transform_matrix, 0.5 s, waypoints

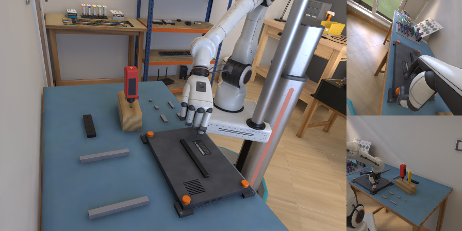R 220 391 839, 0 1 -100, -9 100 0, 13, tips 24 42 155, 25 91 156, 9 62 105, -14 57 94, -30 56 85. Base. Camera 294 1148 1345, 3 -85 -52, -99 -11 13
matrix: -0.996 -0.093 0.001 0.220 -0.093 0.996 0.005 0.391 -0.001 0.005 -1.000 0.839; gripper: 0.013; thumb: 0.024 0.042 0.155; index: 0.025 0.091 0.156; middle: 0.009 0.062 0.105; ring: -0.014 0.057 0.094; little: -0.030 0.056 0.085
base: 0.000 0.000 0.000

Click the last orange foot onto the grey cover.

matrix: -0.996 -0.093 0.001 0.202 -0.093 0.996 0.005 0.384 -0.001 0.005 -1.000 0.888; gripper: 0.037; thumb: 0.021 0.026 0.165; index: 0.021 0.106 0.167; middle: 0.008 0.062 0.105; ring: -0.014 0.057 0.093
